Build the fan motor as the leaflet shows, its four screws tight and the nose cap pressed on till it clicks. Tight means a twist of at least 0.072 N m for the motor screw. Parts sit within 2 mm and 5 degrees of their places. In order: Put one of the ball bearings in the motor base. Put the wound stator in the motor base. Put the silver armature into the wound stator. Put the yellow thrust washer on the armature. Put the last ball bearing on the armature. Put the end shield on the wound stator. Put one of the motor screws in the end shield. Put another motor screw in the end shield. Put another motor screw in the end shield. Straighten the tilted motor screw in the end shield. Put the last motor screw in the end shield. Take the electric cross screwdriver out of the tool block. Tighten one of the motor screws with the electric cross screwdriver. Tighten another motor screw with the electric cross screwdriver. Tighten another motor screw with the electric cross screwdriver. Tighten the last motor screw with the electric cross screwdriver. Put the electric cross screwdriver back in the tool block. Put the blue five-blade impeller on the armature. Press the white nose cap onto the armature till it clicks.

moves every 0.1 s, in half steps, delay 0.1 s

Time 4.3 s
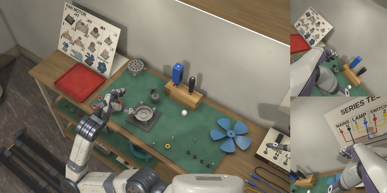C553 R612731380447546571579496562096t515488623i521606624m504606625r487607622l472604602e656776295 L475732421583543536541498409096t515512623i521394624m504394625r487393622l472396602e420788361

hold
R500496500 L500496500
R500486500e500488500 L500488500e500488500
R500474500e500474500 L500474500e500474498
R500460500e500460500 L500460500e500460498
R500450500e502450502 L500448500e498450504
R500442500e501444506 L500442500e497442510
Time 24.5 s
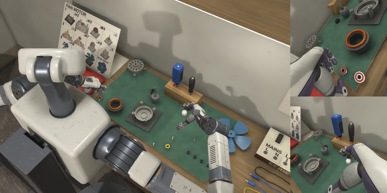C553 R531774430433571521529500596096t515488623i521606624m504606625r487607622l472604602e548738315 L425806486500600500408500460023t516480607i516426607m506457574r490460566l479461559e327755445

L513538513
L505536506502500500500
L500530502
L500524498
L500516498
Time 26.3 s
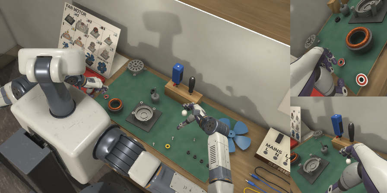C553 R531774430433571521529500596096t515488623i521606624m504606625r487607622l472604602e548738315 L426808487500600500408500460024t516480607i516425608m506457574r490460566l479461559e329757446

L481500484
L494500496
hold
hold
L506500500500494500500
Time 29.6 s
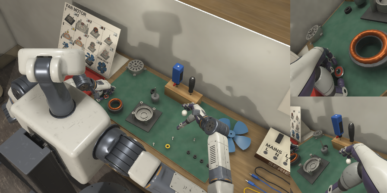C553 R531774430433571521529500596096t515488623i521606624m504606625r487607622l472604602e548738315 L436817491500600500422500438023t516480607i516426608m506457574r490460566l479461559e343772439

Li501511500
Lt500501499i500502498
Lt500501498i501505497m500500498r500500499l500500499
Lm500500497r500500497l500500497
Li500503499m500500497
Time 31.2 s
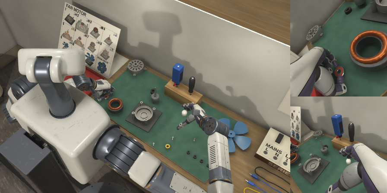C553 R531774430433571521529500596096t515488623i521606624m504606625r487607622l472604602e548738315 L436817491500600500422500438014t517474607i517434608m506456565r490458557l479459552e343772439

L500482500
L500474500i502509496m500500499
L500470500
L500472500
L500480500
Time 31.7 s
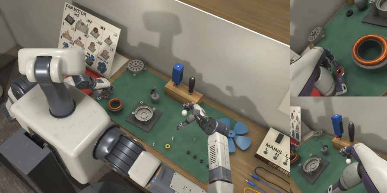C553 R531774430433571521529500596096t515488623i521606624m504606625r487607622l472604602e548738315 L436813491500600500422500438014t517474607i518434609m506455563r490457556l478458551e343771440

hold
hold
hold
L506480497500498500500
L517458491500494500500
L540442475500490500500
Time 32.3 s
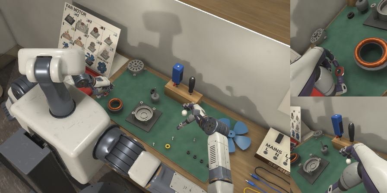C553 R531774430433571521529500596096t515488623i521606624m504606625r487607622l472604602e548738315 L436809491500600500422500438014t517474607i518434609m506455563r490457556l478458551e343771441

L564444459500486500500
L587454445500484500500
L599466440500482500500
L604480436500482502500
L604490434500482502500
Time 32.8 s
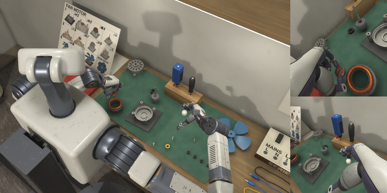C553 R531774430433571521529500596096t515488623i521606624m504606625r487607622l472604602e548738315 L452798481500600500430500429014t517474607i518434609m506455563r490457556l478458551e361780441

L604502434500484500500
L604512434500484500500e601514488
L595524440500484500500e578498523
L585534447500484500500e563490539
L561540461500488500500e545494520
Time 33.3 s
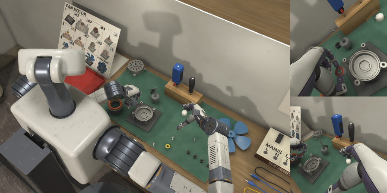C553 R531774430433571521529500596096t515488623i521606624m504606625r487607622l472604602e548738315 L477798465500600500441500420014t517474607i518434609m506455563r490457556l478458551e388786438

L542538473500492500500e530500496
L521524486e513502489
L509510493500498498500e504502494
hold
hold
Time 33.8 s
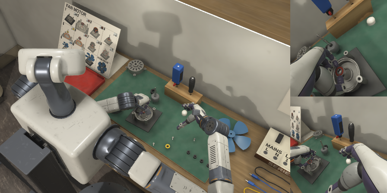C553 R531774430433571521529500596096t515488623i521606624m504606625r487607622l472604602e548738315 L487805459500600500446500416014t517474607i518434609m506455563r490457556l478458551e395785440

hold
hold
L500506500496500496500
L500512502495500492500
L500518502
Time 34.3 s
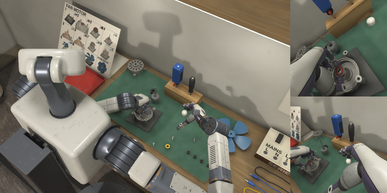C553 R531774430433571521529500596096t515488623i521606624m504606625r487607622l472604602e548739315 L487806459502600499446500416014t517474607i518434609m506455563r490457556l478458551e394785440

L500520500498500496500
L500518500
L500516500
L500510500
L500506500
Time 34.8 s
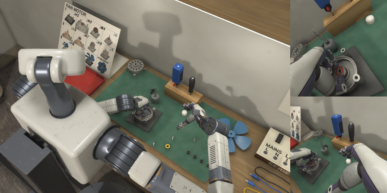C553 R531774430433571521529500596096t515488623i521606624m504606625r487607622l472604602e548739315 L487811459504600498446500416014t517474607i518434609m506455563r490457556l478458551e391786439

hold
hold
hold
Lt499496503i500499502l501500500
Li501503501
hold
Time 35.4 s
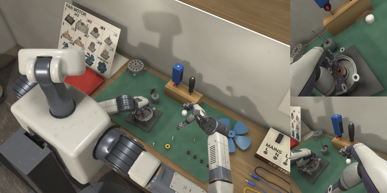C553 R531774430433571521529500596096t515488623i521606624m504606625r487607622l472604602e548739315 L487811459504600498446500416014t517474608i518434609m506455563r490457556l478458551e391786438

Lt499497501i501503501
Li501503501
Lt499496501
Li501503501
hold
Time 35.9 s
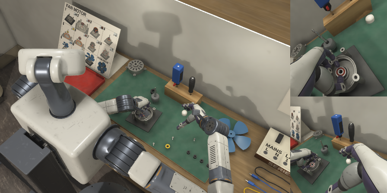C553 R531774430433571521529500596096t515488623i521606624m504606625r487607622l472604602e548739315 L487811459504600498446500416012t515472612i519435613m506455563r490457556l479458551e391786438

hold
hold
hold
Lt500497499i501502500
Lt500499500i500501500
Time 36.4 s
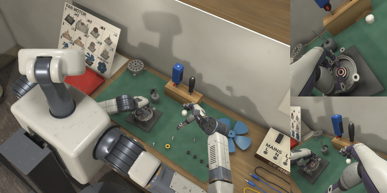C553 R531774430433571521529500596096t515488623i521606624m504606625r487607622l472604602e548739315 L487811459504600498446500416011t515472613i520435614m506455563r490457556l479458551e391786438

L500502500t500501500i500499500
Lt500504500i500496499
Lt500506500i500494499
Lt500507497i498491497m500501505r500501502l500502502
Lt502502495i498495496m500500506r500502507l500501502
